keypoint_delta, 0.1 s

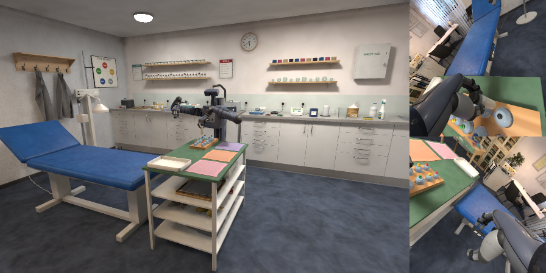R -331 362 2447, 0 100 0, -30 0 -95, 57, tips 15 11 124, 24 83 125, 6 83 125, -10 40 66, -21 39 60. L -34 450 2266, 0 100 0, 95 0 30, 21, tips 14 -30 125, 23 -66 125, 6 -65 125, -10 -42 56, -22 -41 51. Base. Camera 625, 0 24 97, 100 1 0

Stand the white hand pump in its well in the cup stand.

R500500499499500500500500500 L484500507485501494513500505t502486496i499508497m500505498r500500500l500500500 B500500522
